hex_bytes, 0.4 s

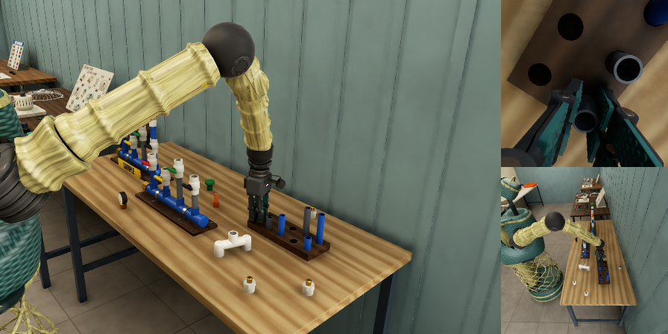R 43 674 1282, 0 100 1, -49 1 -87, 17. Base. Camera 720, 1 36 93, 100 -3 0

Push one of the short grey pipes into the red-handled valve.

7A87FF5358037F6728FFF800800800
